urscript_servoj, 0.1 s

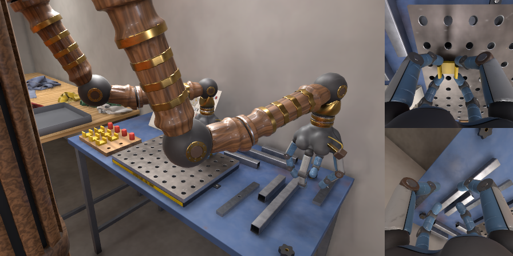R joints 36 13 -11 94 3 -108 -114, 574 -488 1005, 0 0 -100, 0 100 0, 59, tips 0 -40 179, 39 0 179, 0 40 179, -40 0 179. L joints -25 19 -5 74 2 -92 75, 618 -50 917, 1 -1 -100, -71 -71 0, 44, tips 0 32 178, 32 1 178, -1 -32 178, -32 -1 178. Torso joints 652. Base. Camera -163 -663 1454, 69 61 -39, 67 -74 1
servoj([0.6230, 0.2341, -0.1906, 1.6489, 0.0473, -1.8774, -1.9940]) # right
rq_move(177) # right
set_thumb([0.000, -0.040, 0.179]) # right
set_index([0.039, 0.000, 0.179]) # right
set_middle([0.000, 0.040, 0.179]) # right
set_ring([-0.040, 0.000, 0.179]) # right
servoj([-0.4297, 0.3385, -0.0919, 1.2842, 0.0322, -1.5992, 1.3015]) # left
rq_move(197) # left
set_thumb([0.000, 0.032, 0.178]) # left
set_index([0.032, 0.001, 0.178]) # left
set_middle([-0.001, -0.032, 0.178]) # left
set_ring([-0.032, -0.001, 0.178]) # left
set_torso([0.652])
set_base([0.000, 0.000, 0.0000])

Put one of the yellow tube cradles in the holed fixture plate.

set_index([0.040, 0.000, 0.179]) # right
servoj([-0.4301, 0.3403, -0.0918, 1.2603, 0.0320, -1.5764, 1.3008]) # left
rq_move(217) # left
set_thumb([0.000, 0.025, 0.176]) # left
set_index([0.023, -0.006, 0.174]) # left
set_middle([0.006, -0.023, 0.174]) # left
set_ring([-0.023, 0.007, 0.174]) # left
set_base([0.000, 0.000, -0.0005])
